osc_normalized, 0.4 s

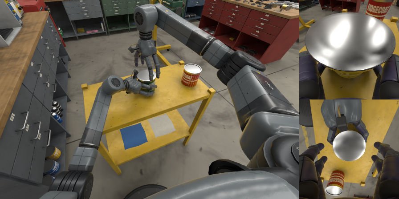R 700 -252 1011, -1 0 -100, 98 17 -1, 142, tips 22 -80 176, 22 81 176, -22 81 176, -22 -81 176. L 702 -255 889, 29 -81 -51, -94 -34 0, 93, tips 22 58 176, 22 -54 176, -22 -58 176, -22 60 175. Camera 122 -30 1439, 62 -26 -74, -38 -92 0

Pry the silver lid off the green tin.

[0.001, 0.009, -0.216, 0.002, 0.014, -0.001, -0.68, 0.000, -0.012, -0.003, 0.000, -0.008, -0.004, 0.000, -0.008, -0.003, 0.000, 0.008, -0.003, 0.000, 0.000, 0.000, 0.000, 0.000, 0.000, -0.04, 0.000, 0.000, 0.000, 0.000, 0.000, 0.000, 0.000, 0.000, 0.000, 0.000, 0.000, 0.000]
